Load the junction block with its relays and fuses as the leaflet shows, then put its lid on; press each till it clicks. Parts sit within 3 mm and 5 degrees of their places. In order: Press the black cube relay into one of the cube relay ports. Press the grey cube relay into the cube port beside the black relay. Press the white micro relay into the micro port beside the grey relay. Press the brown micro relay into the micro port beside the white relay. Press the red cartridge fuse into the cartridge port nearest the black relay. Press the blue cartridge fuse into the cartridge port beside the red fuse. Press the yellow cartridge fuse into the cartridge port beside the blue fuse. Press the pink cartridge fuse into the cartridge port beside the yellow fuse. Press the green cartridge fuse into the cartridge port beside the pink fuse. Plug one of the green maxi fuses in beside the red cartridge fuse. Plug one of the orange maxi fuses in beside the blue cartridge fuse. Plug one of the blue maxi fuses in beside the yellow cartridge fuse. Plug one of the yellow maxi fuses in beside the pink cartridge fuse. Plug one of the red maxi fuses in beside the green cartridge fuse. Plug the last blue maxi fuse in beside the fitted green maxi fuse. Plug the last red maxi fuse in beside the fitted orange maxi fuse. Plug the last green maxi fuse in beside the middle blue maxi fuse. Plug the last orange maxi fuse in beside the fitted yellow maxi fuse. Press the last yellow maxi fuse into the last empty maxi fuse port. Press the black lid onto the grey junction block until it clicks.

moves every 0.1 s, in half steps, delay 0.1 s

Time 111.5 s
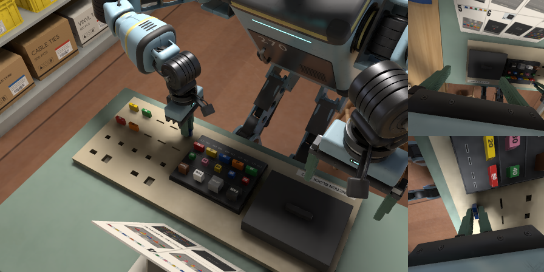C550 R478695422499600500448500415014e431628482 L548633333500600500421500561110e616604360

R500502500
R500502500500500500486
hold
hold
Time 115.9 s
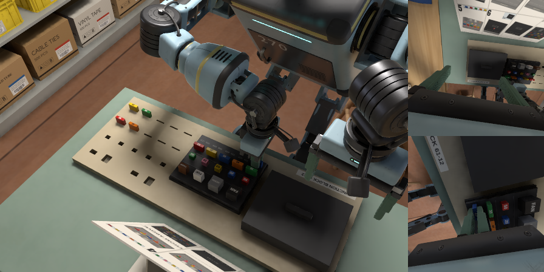C550 R522691391498600500447499415008e467626443 L548633333500600500421500561110e616604360

hold
hold
R500496500
R500478500
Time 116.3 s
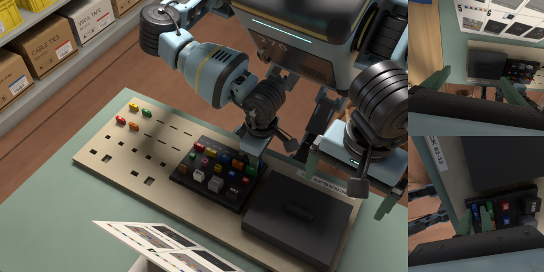C550 R522691391498600500447499415020e467626443 L548633333500600500421500561110e616604360

R498460501
R491464505
R480480509
R456492519
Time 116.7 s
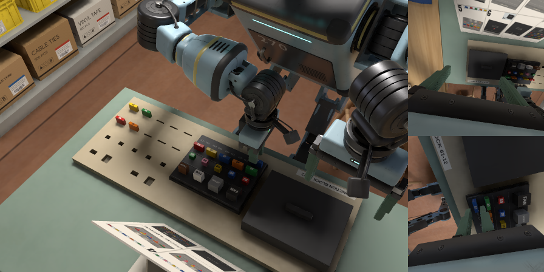C550 R520685392498600500447499415020e465623445 L548633333500600500421500561110e616604360

R435496530e444492539
R412500540e428490556
R398500547
R393500550
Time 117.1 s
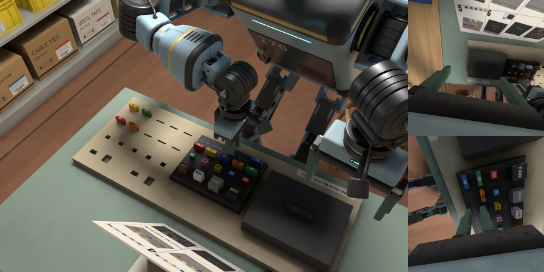C550 R502684400498600499447499415020e450622456 L548633333500600500421500561110e616604361

R391502551
R391500551e435498587
R391500551e443496589
R391500551e450500590
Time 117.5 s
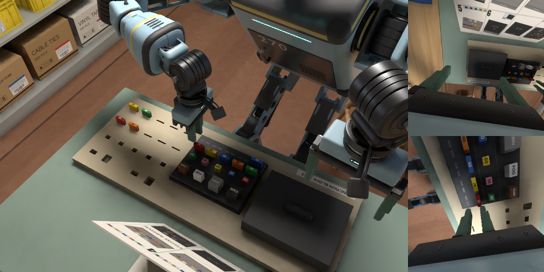C550 R478684412499600499447499415020e435622475 L548633333500600500421500561110e616604360

R391502551
R390500549
R390498549
R390500549e478506582
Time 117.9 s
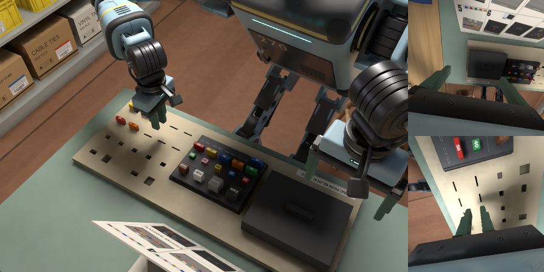C550 R454684423499600500447500415020e427625495 L548633333500600500421500561110e616604360

R393502550e484500576
R409508542
R429514533
R452520521
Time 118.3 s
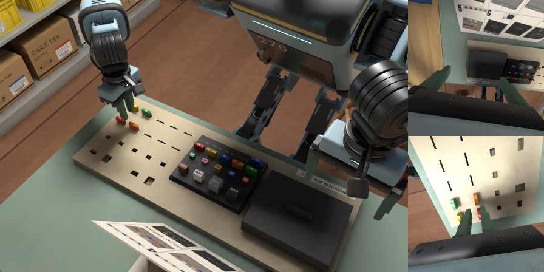C550 R434686433499600500447500415020e424626509 L548633333500600500421500561110e616604360

R471522513
R487520505
R496516502
hold
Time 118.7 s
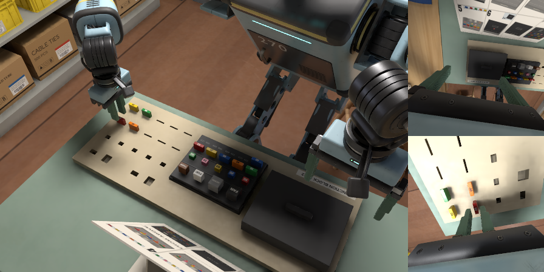C550 R430690435499600501447500415020e424628511 L548633333500600500421500561110e616604360

R502502499
hold
hold
R500514500
R500528500500500500494
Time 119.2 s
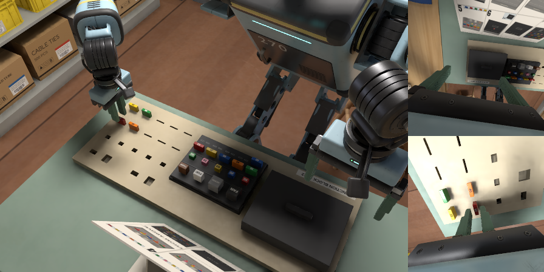C550 R430691434499600501447500415020e424629511 L548633333500600500421500561110e616604360

R501526502
R500516500
R500506500
R500502500
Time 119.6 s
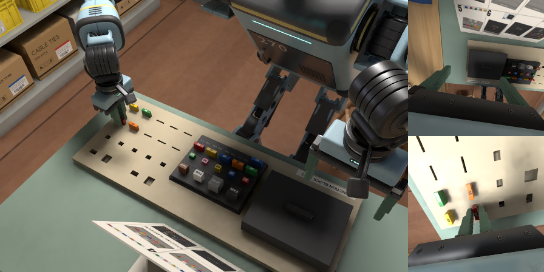C550 R430695435499600501447500415014e424631510 L548633333500600500421500561110e616604360

R500500500500500500486
hold
hold
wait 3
R500490500
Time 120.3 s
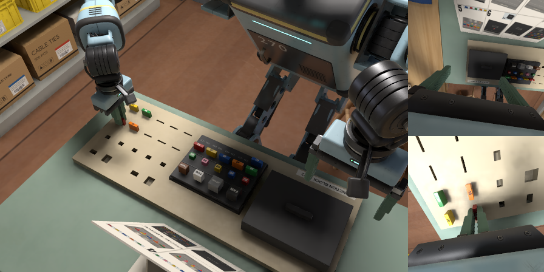C550 R430695435499600501447500415008e424631510 L548633333500600500421500561110e616604360

R500478500
R500466500
R500460500e502478499
R511460494
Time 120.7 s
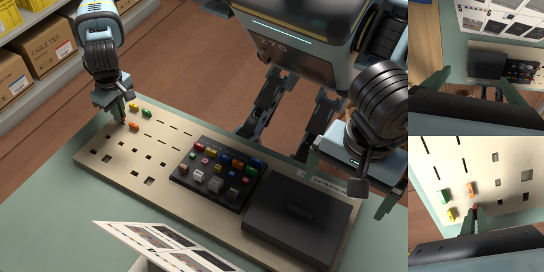C550 R430691435499600501447500415008e424629511 L548633333500600500421500561110e616604360

R524462490
R546464480
R569466468
R591480458e511482440
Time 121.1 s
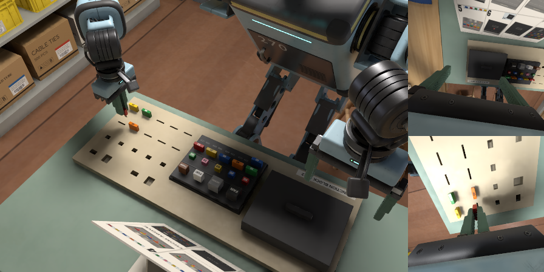C550 R438681431499600500447500415008e425624505 L548633333500600500421500561110e616604360

R608492452e518482423
R615498448e524486413
R615500448e528490413
R615500448e537492408
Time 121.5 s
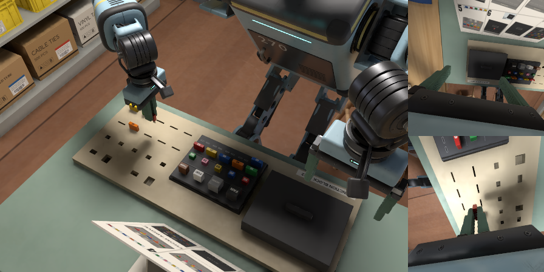C550 R461679420498600501447499415008e430621487 L548633333500600500421500561110e616604360

R614500451e544490409
R616500450
R615500448
R613504449
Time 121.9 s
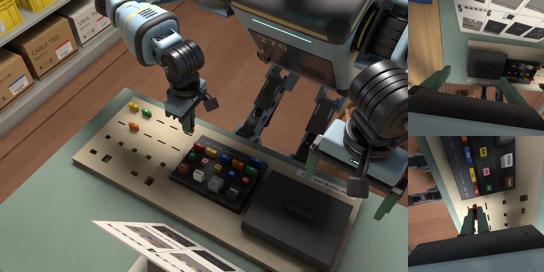C550 R486680409498600500447499415008e441620466 L548633333500600500421500561110e616604360

R611506450e576498417
R595514457e568500432
R575522467e557508449
R550526478
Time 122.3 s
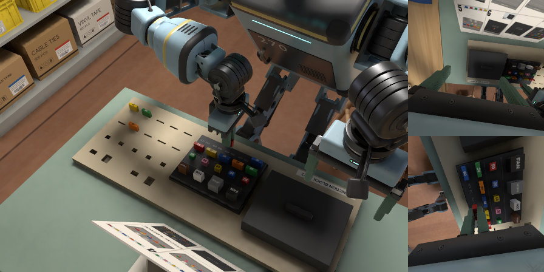C550 R509682398498600500447499415008e456620451 L548633333500600500421500561110e616604360

R527524488
R512518493
R504516498
hold
